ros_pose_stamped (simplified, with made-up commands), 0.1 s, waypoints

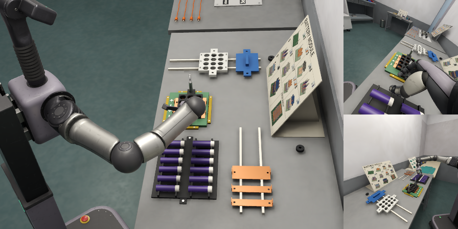R 425 -237 123, -33 32 -89, 72 69 -1, 18, tips 13 18 105, 13 60 105, 5 36 62, -8 34 56. Base. Camera -195 -1310 1263, 36 65 -67, 82 -56 -9
pose: {position: {x: 0.4247, y: -0.2369, z: 0.1227}, orientation: {x: -0.382, y: -0.894, z: -0.086, w: 0.219}}
gripper: {position: 0.0177}
thumb: {thumb_x: 0.0128, thumb_y: 0.0180, thumb_z: 0.1046}
index: {index_x: 0.0132, index_y: 0.0602, index_z: 0.1049}
middle: {middle_x: 0.0051, middle_y: 0.0364, middle_z: 0.0621}
ring: {ring_x: -0.0083, ring_y: 0.0339, ring_z: 0.0556}
base: {forward: 0.0000, left: 0.0000, turn_left: 0.000}

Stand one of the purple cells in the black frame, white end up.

pose: {position: {x: 0.4132, y: -0.2479, z: 0.0515}, orientation: {x: -0.329, y: -0.908, z: -0.090, w: 0.243}}
gripper: {position: 0.0180}
thumb: {thumb_x: 0.0127, thumb_y: 0.0177, thumb_z: 0.1039}
index: {index_x: 0.0131, index_y: 0.0606, index_z: 0.1049}
middle: {middle_x: 0.0046, middle_y: 0.0364, middle_z: 0.0620}
ring: {ring_x: -0.0083, ring_y: 0.0339, ring_z: 0.0549}
base: {forward: -0.0001, left: -0.0006, turn_left: 0.001}
